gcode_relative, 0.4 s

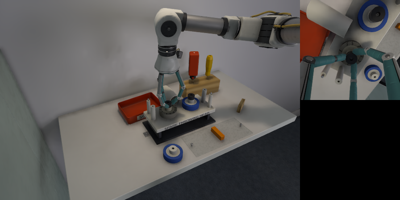R 434 -392 124, 0 1 -100, -69 72 0, 22, tips 0 -15 198, 22 0 199, -4 14 198. Base. Camera 260 207 586, 31 -76 -58, -94 -35 -4

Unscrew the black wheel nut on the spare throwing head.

G91 G1 X0.3 Y-0.1 Z0.2 A-0.2 B-0.5 C2.9 S6.5
M100 (index) -8.9 13.8 -0.1
M100 (middle) -12.8 -9.4 4.7
M100 (base) 0.1 0.3 0.0
